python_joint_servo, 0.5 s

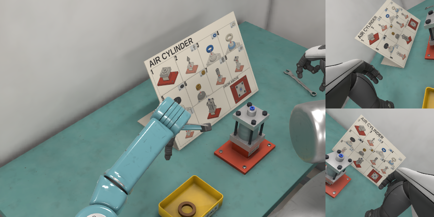R joints 149 69 -94 123 95 -86 47, 474 -276 233, 0 0 -100, 99 14 0, 40, tips 15 9 125, 15 84 125, 7 43 74. L joints 117 54 -73 120 80 -85 50, 526 189 172, 0 0 -100, -96 28 0, 57, tips 15 -10 124, 21 -83 126, 4 -83 125. Torso joints 150. Base. Camera -159 616 1005, 64 -40 -66, -52 -85 0
right.servo_j([2.603, 1.209, -1.646, 2.142, 1.663, -1.498, 0.814])
right.gripper.move(0.040)
right.move_thumb(0.015, 0.009, 0.125)
right.move_index(0.015, 0.084, 0.125)
right.move_middle(0.007, 0.043, 0.074)
left.servo_j([2.041, 0.946, -1.270, 2.101, 1.391, -1.489, 0.874])
left.gripper.move(0.057)
left.move_thumb(0.015, -0.010, 0.124)
left.move_index(0.021, -0.083, 0.126)
left.move_middle(0.004, -0.083, 0.125)
torso.move(0.150)
base.move(0.000, 0.000, 0.000)

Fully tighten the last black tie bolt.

finish()
